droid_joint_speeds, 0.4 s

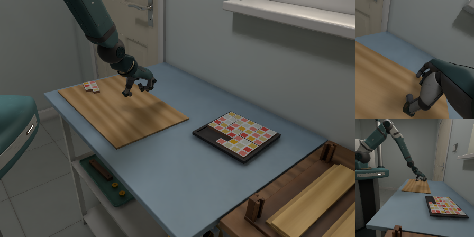R joints -57 35 117 -12 25, 335 482 63, -16 21 -96, 79 62 0, 34, tips 15 13 110, 16 81 111, 7 44 74. Torso joints 594. Base. Camera 505 -426 518, -3 86 -52, 100 5 2

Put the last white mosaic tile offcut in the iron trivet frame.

[-0.44, 0.12, -0.02, -0.26, 0.53, 0.64, 0.000, 0.000, 0.000, 0.000, 0.000, 0.000, 0.000, 0.000, 0.000, 0.000, 0.000, 0.000, 0.000]
